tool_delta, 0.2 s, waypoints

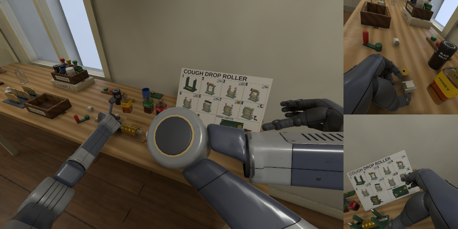R 257 240 295, -56 57 60, 73 0 68, 96, tips 15 -12 123, 21 106 124, 4 106 125, -13 107 122, -28 104 102. L -318 555 667, 21 63 75, 96 0 -27, 22, tips 15 -21 124, 15 -74 126, 6 -43 74, -10 -40 66, -22 -39 59. Base. Camera 581, 0 63 78, 100 0 0

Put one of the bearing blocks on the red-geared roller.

R500500500t500500500i500500500r500500500 L500500504500500500500t500501500i500500500m500500500r500500500l500500500 B500500500
